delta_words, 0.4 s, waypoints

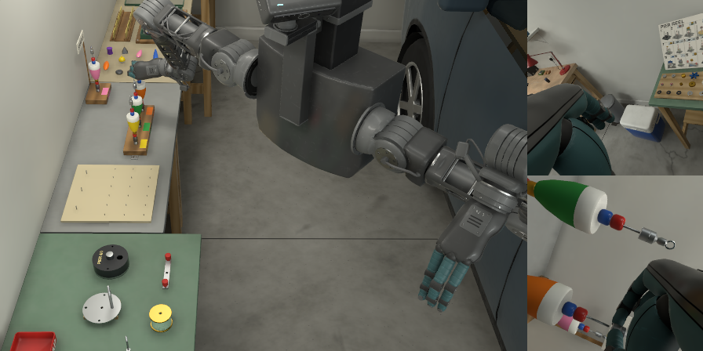R -410 1185 1956, -51 27 82, -85 0 -53, 0, tips 18 35 106, 19 55 108, 7 45 63, -10 43 56. L 318 766 664, 0 100 0, 66 0 75, 96, tips 15 12 123, 21 -106 124, 4 -106 125, -13 -107 122. Base. Camera 1389, 2 65 76, 100 -4 0

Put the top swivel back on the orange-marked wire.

R down 9t501513493i503487492m500499501r500500500 L right 0 B500500500
